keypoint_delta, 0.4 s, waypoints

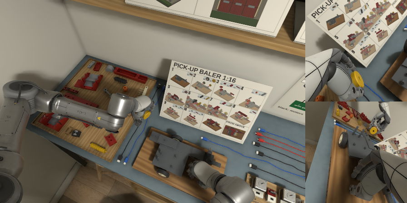R 160 815 146, 1 100 0, -58 1 81, 19, tips 16 32 133, 24 65 134, 6 69 134, -11 71 131. L -48 768 424, -1 100 1, -68 0 -73, 24, tips 14 -23 134, 17 -79 135, 7 -47 72, -11 -44 63. Base. Camera 852, -2 84 54, 100 2 0

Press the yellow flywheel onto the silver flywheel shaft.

R500519498497500505502499497t500504500i500502501m500500501r500500500 L586476456505499518498499479t505458484i506543482m500500497r500498497
